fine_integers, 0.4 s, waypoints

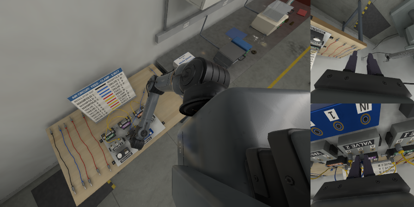R 353 -190 84, 38 -45 -81, 77 64 1, 13. L 302 276 215, 68 -1 -73, 18 97 16, 31. Base. Head -87 67. Camera 163 -58 967, 2 -39 -92, -100 -5 0
35281,-19020,8412,10818,23037,-3434,1290,30154,27641,21534,2986,23710,1041,3122,0,0,0,-15186,11732

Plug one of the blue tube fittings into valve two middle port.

35197,-19130,5575,10871,23225,-3358,0,30117,27678,21512,2989,23713,1040,3122,17,-7,1,-15186,11732
